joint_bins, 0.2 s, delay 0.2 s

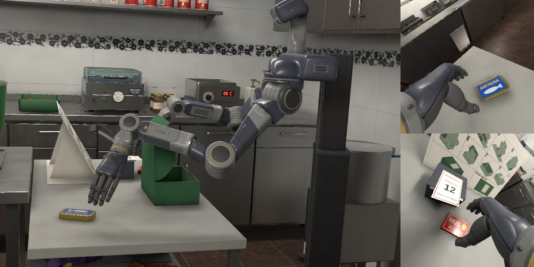R joints 49 59 -74 83 42 -65 24, 601 -240 79, 0 0 -100, 100 9 0, 84, tips 15 -3 124, 21 96 125, 5 96 126, -12 97 122, -28 97 106. L joints 36 54 -48 62 -1 -90 95, 621 430 78, 26 0 -97, -2 -100 0, 84, tips 15 3 124, 21 -96 126, 4 -96 125, -13 -97 121, -28 -97 106. Torso joints 607. Base. Camera 182 2044 544, 9 -98 -16, -99 -9 5

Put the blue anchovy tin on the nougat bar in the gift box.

128 128 128 128 128 128 128 223 128 128 128 128 128 128 128 128 128 128 128 128 128 128 128 113 137 131 94 129 145 134 223 128 128 128 128 128 128 128 128 128 128 128 128 128 128 128 128 128 128 128
